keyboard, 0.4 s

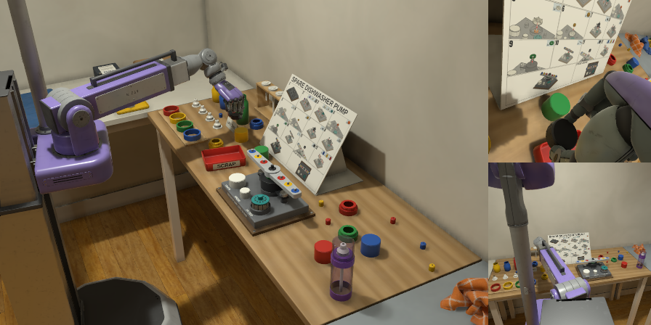R -72 864 1858, 0 100 0, 81 0 -58, 10, tips 15 25 122, 16 69 123, 7 32 70, -8 28 65, -17 31 56. Base. Camera 1856, -2 50 87, 100 5 0

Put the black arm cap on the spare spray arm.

> d48 r5 s95 x10
